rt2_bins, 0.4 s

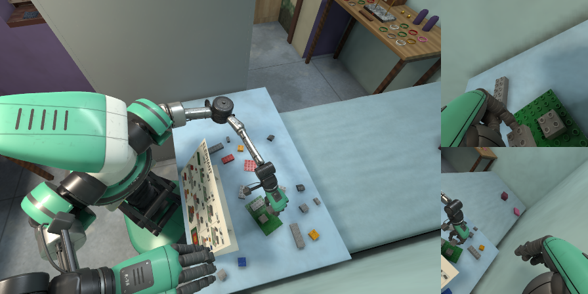R 522 -111 1257, 18 8 -98, 56 81 16, 96, tips 15 -12 123, 21 106 124, 4 106 125, -13 107 122, -28 104 102. L 640 244 780, 0 1 -100, -92 38 0, 15, tips 15 -25 124, 16 -65 126, 6 -45 63, -10 -43 56, -22 -42 51. Base. Camera 605 -72 1697, -30 43 -85, 84 54 -3

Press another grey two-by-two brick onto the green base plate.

0 128 128 128 128 128 128 0 128 128 128 128 128 128 128 128 128 128 128 128 128 128 128 132 123 116 128 128 128 255 128 128 128 128 128 128 128 128 128 128 128 128 128 128 128 128 128 128
